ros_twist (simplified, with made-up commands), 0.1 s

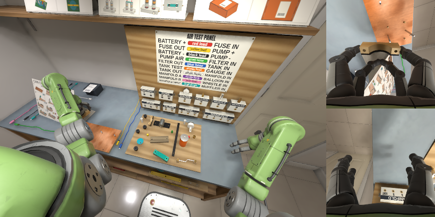R 446 -368 149, 11 -5 -99, -8 99 -6, 126, tips 18 -74 147, 18 74 147, -18 74 147, -18 -74 147. L 448 651 182, 4 11 -99, -95 31 -1, 81, tips 18 47 147, 18 -50 147, -18 -6 146, -18 5 147. Base. Camera 110 19 750, 65 15 -74, 23 -97 0

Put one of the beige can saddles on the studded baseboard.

right_twist: {linear: {x: 0.000, y: 0.000, z: 0.000}, angular: {x: 0.00, y: 0.00, z: 0.00}}
right_gripper: {position: 0.126}
right_thumb: {thumb_x: 0.000, thumb_y: 0.000, thumb_z: 0.000}
right_index: {index_x: 0.000, index_y: 0.000, index_z: 0.000}
right_middle: {middle_x: 0.000, middle_y: 0.000, middle_z: 0.000}
right_ring: {ring_x: 0.000, ring_y: 0.000, ring_z: 0.000}
left_twist: {linear: {x: -0.190, y: 0.162, z: -0.045}, angular: {x: 0.00, y: -0.04, z: 0.78}}
left_gripper: {position: 0.066}
left_thumb: {thumb_x: 0.000, thumb_y: 0.000, thumb_z: 0.000}
left_index: {index_x: 0.000, index_y: 0.000, index_z: 0.000}
left_middle: {middle_x: 0.000, middle_y: 0.000, middle_z: 0.000}
left_ring: {ring_x: 0.000, ring_y: 0.000, ring_z: 0.000}
cmd_vel: {linear: {x: 0.000, y: 0.000}, angular: {z: 0.00}}
